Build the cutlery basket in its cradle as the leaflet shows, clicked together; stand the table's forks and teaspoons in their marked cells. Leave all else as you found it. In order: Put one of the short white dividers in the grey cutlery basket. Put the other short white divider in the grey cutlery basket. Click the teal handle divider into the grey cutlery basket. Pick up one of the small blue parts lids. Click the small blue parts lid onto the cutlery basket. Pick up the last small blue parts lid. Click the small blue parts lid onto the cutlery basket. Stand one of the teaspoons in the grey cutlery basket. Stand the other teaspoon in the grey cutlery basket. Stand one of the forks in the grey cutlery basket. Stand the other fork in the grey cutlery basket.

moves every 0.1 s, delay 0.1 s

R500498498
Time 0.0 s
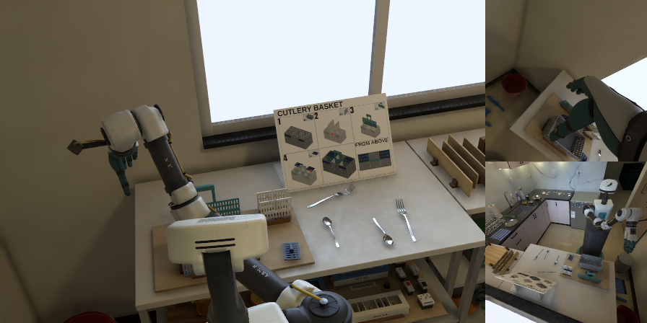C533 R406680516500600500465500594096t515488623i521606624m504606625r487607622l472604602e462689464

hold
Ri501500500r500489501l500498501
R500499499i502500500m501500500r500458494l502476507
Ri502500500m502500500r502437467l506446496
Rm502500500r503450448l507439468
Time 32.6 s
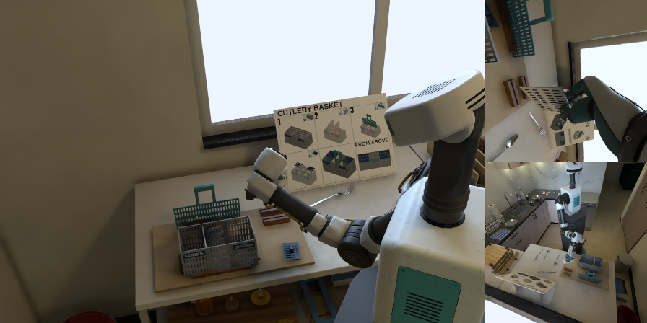C533 R506722568547576544434497575000t515540624i524552626m506554625r490543556l478542551e554721488

R470489464500470499500
R464497461499470499500
R461499464499470499500
R459500467499470500500
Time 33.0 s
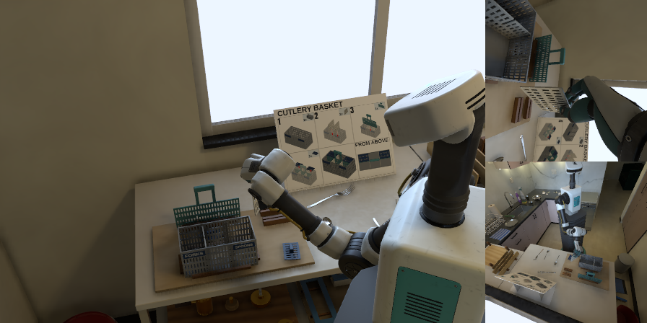C533 R492718555525576560408499540000t515540624i524552626m506554625r490543556l478542551e553724479

R458502469500470500500
R460506472500471500500
R465510475499474500500
R473511481499480500500
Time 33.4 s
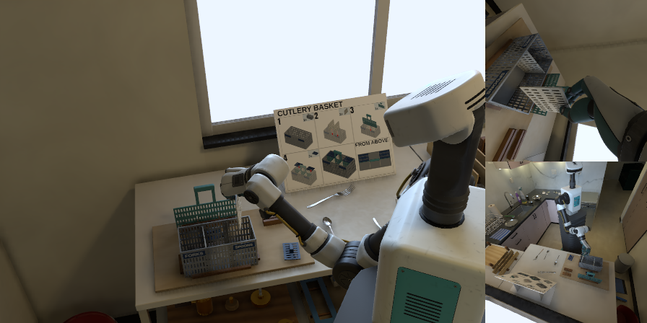C533 R474720543499576565400499499000t515540624i524552626m506554625r490543556l478542551e549724472

R483510487499487500500
R492506494500493500500
R498502497
hold
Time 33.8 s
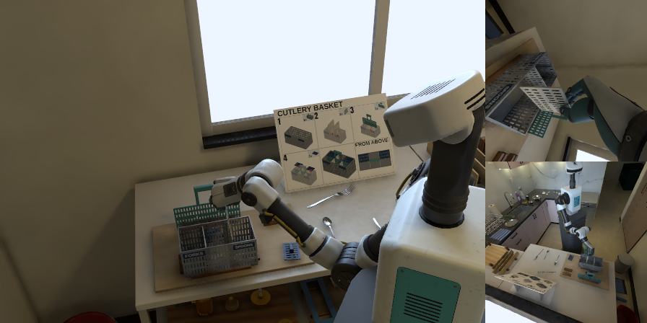C533 R467724539488576564402500482000t515540624i524552626m506554625r490543556l478542551e548724471

hold
hold
R500500499499500502500
R500502500498501505500
R501502500498501505500
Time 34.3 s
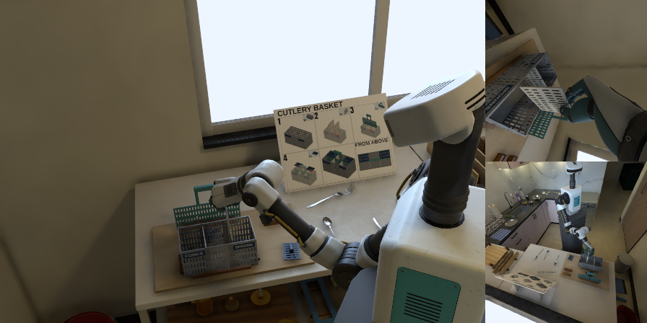C533 R466725539487577563402498482000t515540624i524552626m506554625r490543556l478542551e548725471

R501501500499501503500
R500501499
R500503498500500501500
R500504498
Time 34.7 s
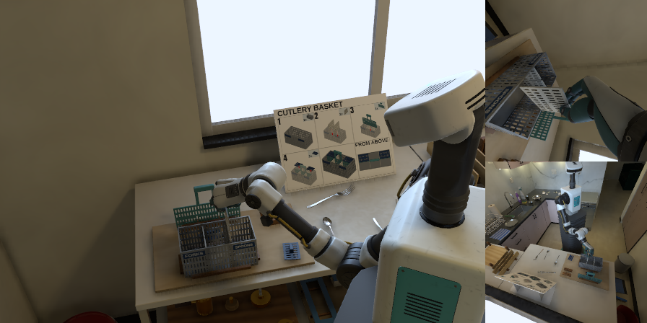C533 R466726539484577562402493483000t515540624i524552626m506554625r490543556l478542551e551725472

R500504499
R500503499
R501504498
R501504498
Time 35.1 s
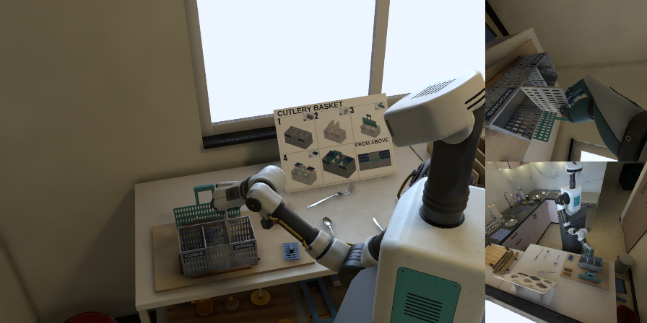C533 R466728539484577562402493483000t515540624i524552626m506554625r490543556l478542551e552726472

R500504498
hold
hold
R501498499
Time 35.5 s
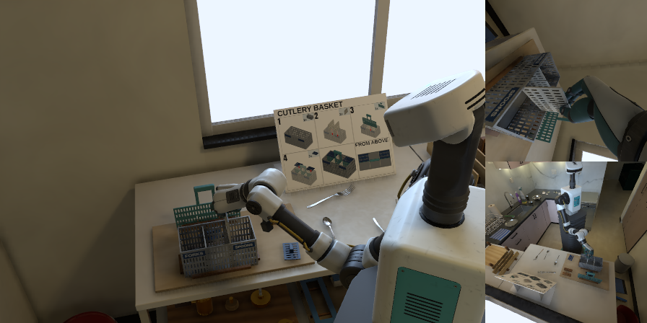C533 R466730539484577562402493483000t515540624i524552626m506554625r490543556l478542551e553727471

Ri497490496
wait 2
R500509499
R500521498
R500528498
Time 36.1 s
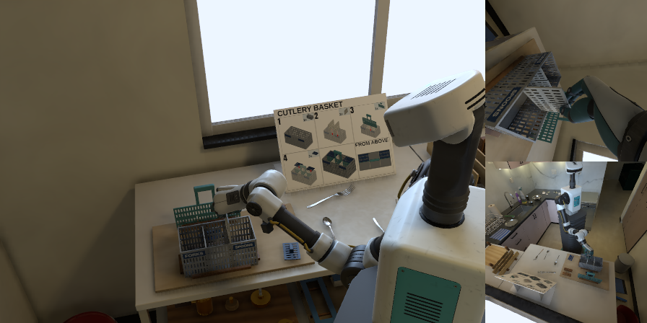C533 R466733539484577562402493483000t515540624i524552626m506554625r490543556l478542551e553727471

R500528499
R501530499
R501528498
R500524498
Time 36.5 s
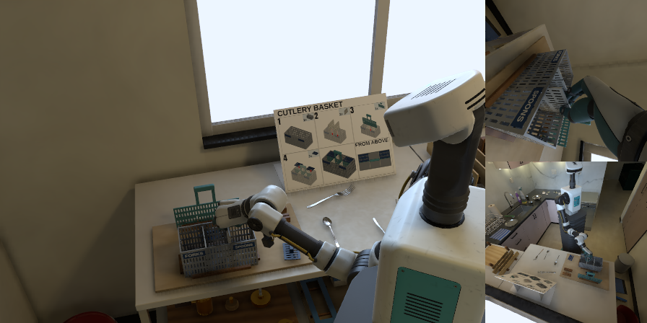C533 R466746539484577562402493483000t515540624i524552626m506554625r490543556l478542551e557729469

R500517499
R500508499
hold
R501500498
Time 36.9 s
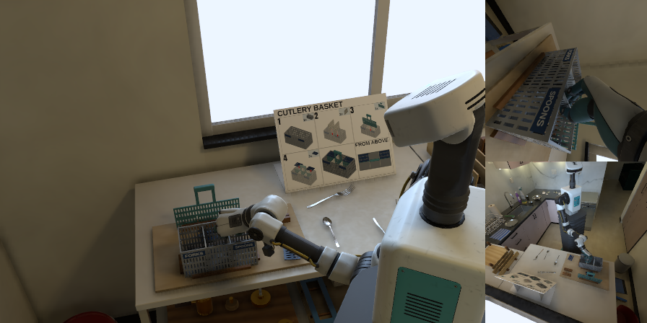C533 R466752539484577562402493483000t514540624i524552626m506554625r490543556l478542551e558729467

hold
Rt502512496i497492497m500495498
R500499499t501504499i499497499m500498499
R500498499t500499500i500501500m500501500
R500497499t500497500i501503500m500503500
R500495499t500495500i500505500m500505500
R501483500499502501500t501483500i500519499m500517500r500500503l500498503
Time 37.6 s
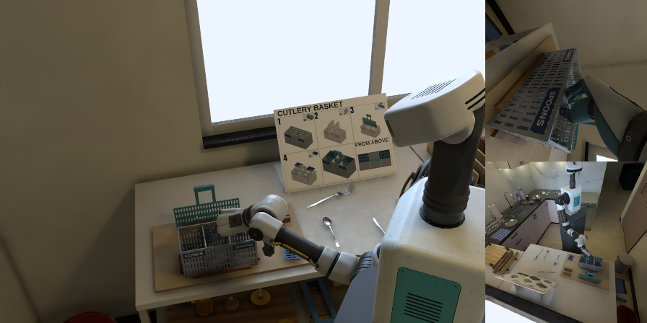C533 R466752539484577562402493483003t514537624i524555626m507556625r490543556l478542551e558729467

R502470501496504502500t501484500m500516500r500499504l500499503
R504461503489510506500i500513500r500498507l501498506
R505459507483516509500r500499504l501499503
R507458510480520511500r500500504l501498503
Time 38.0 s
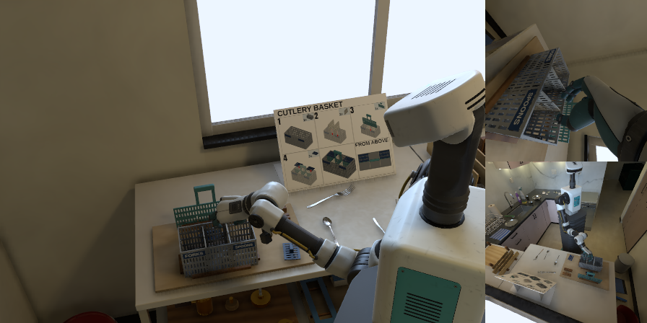C533 R468740540485582555401485495036t515522624i524573625m507572625r490541561l478540555e557728470

R508458511479521511500r500500502l501499503
R509460513479521511500r500500502
R508462516479520511500r500500502
R504468518479521512500
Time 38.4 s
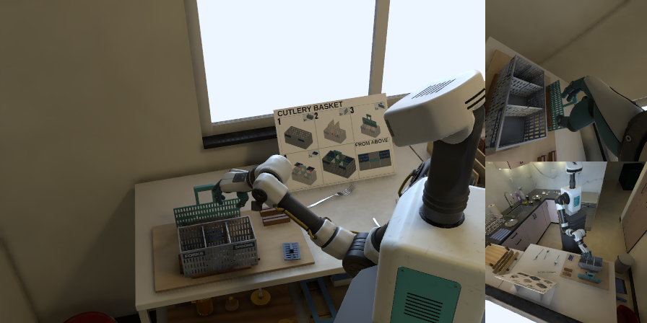C533 R471724545483593533408473530037t515521624i524573626m507573625r490541564l479539559e556725480

R499476520480521512500r500499501l500500501
R489488521480521513500
R481497522480521513500
R476504522481521513500
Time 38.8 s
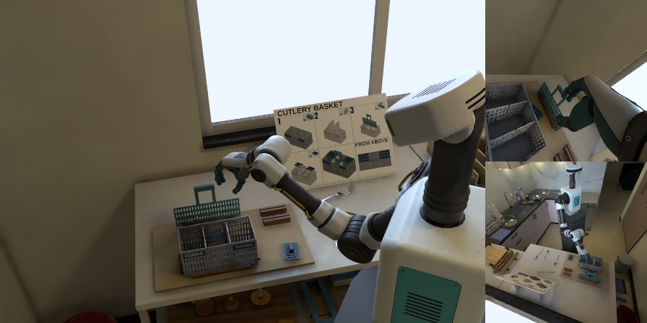C533 R468717553472595511428472564037t515521624i524573626m507573625r490540566l479539560e554719491

R475507524482521513500
R475508525482522514500
R476509525482522514500
R478509524483520513500
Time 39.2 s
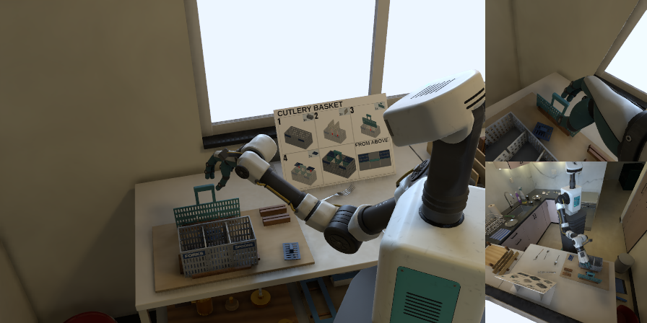C533 R457720564455589496457481588037t515521624i524573626m507573625r490540566l479539560e547714494

R481509522484518512500
R486508516489514509500
R492507508493509505500
R497504502497504502500
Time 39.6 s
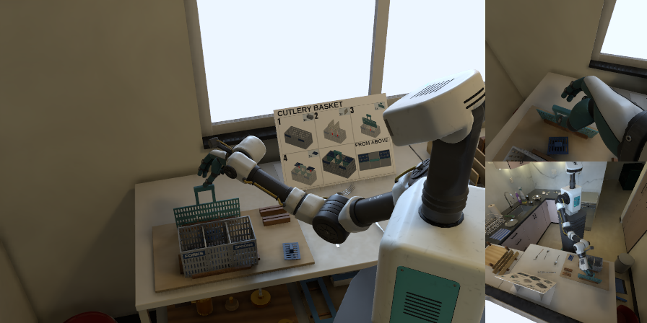C533 R450724572440580491480496598037t515521624i524573626m507573625r490540566l479539560e540707497

R500500500
hold
hold
R500507499t500505500i500494500m500495500
R500516499501501501500
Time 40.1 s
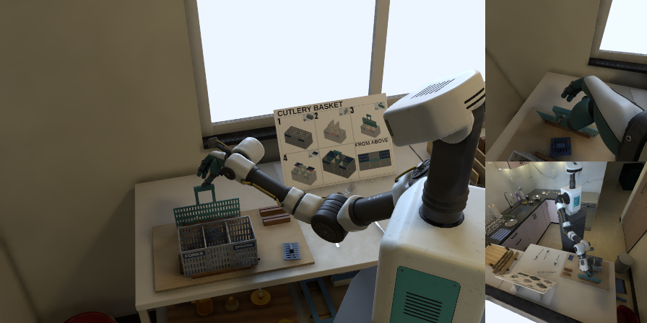C533 R449725573439579491482497598037t515521624i524573626m507573625r490540566l479539560e539706497

R500519498i499494500m500495500
R501514498t500504500i499494500m500495500
R501507498t500504500i500494500m500495500
Rt500504500i500494500m500495500
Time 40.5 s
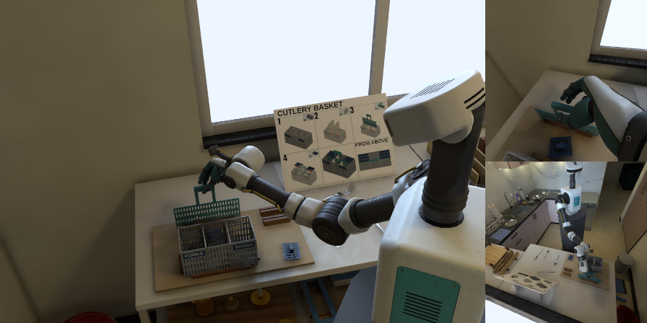C533 R449732573439579492483496598025t515526624i523566626m507566625r490540566l479539560e539708495

Rt500504500i500493500m500495500
Rt500504500i500493499m500495500
R500498499t500504500i500493499m500495500
Rt500505500i500498499m500495500
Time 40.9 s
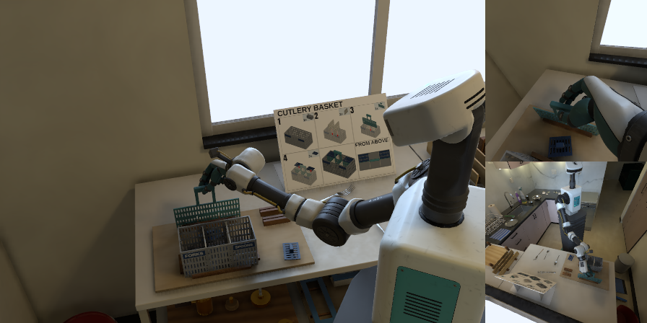C533 R449733573439579492483496598013t515531624i524558626m507560625r490540566l479539560e539708495

Rt499500500m500495500
Rt500504499i499497499m500499499
Rt501511496i498493498m499496497r500500498l500501498
Rt501519494i498490497m499493496r500500497l501500497
Rt502520493i498489496m499491496r500500497l501500497
